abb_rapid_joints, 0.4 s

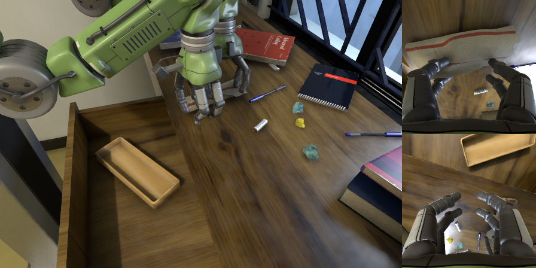R joints -2 -27 51 93 107 163 2, 396 -187 896, 0 0 -100, -29 96 0, 28, tips 19 -22 146, 18 22 147, -18 22 147, -18 -22 146. L joints -25 7 39 55 50 -118 -111, 512 -56 845, 1 -20 -98, 100 4 0, 72, tips 18 44 147, 18 -44 147, -18 -44 147, -18 44 147. Torso joints 738. Base. Camera 265 -617 1256, 22 69 -69, 95 -30 0
T_ROB_R: MoveAbsJ [-1.8,-26.7,51.3,93.5,107.2,162.6,2.2], vmax, fine, tool0;
T_ROB_R: g_MoveTo 27.8;
T_ROB_R: Set_thumb [18.5,-22.0,146.5];
T_ROB_R: Set_index [18.4,21.9,146.7];
T_ROB_R: Set_middle [-18.4,21.8,146.6];
T_ROB_R: Set_ring [-18.4,-21.9,146.2];
T_ROB_L: MoveAbsJ [-25.3,7.3,39.1,54.9,50.0,-117.8,-110.9], vmax, fine, tool0;
T_ROB_L: g_MoveTo 71.8;
T_ROB_L: Set_thumb [18.1,43.5,146.6];
T_ROB_L: Set_index [18.4,-44.3,146.7];
T_ROB_L: Set_middle [-18.4,-43.6,146.7];
T_ROB_L: Set_ring [-18.4,43.6,146.6];
Set_torso [737.9];
Set_base [0.0,0.0,0.0];

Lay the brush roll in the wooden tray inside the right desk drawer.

T_ROB_R: MoveAbsJ [-1.8,-26.8,51.4,93.5,107.2,162.7,2.1], vmax, fine, tool0;
T_ROB_R: g_MoveTo 27.9;
T_ROB_R: Set_thumb [18.3,-22.4,146.7];
T_ROB_R: Set_index [18.4,22.1,146.1];
T_ROB_R: Set_middle [-18.4,21.9,146.6];
T_ROB_R: Set_ring [-18.4,-22.2,146.3];
T_ROB_L: MoveAbsJ [-24.2,5.1,46.2,55.6,55.5,-126.4,-105.5], vmax, fine, tool0;
T_ROB_L: g_MoveTo 71.9;
T_ROB_L: Set_index [18.4,-43.6,146.8];
Set_base [0.1,0.0,0.0];
